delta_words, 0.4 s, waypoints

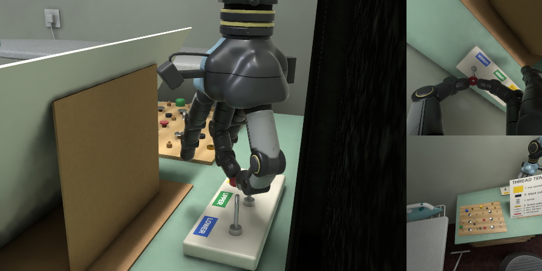R 48 218 448, 0 100 -1, -36 1 93, 13, tips 0 -21 158, 30 106 170, 0 15 160, -30 106 170. Camera 1077, 1 34 94, 100 -2 0

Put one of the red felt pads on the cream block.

R right 1 down 9 away 1 close 13t500502499i500501500m500497498r500501500
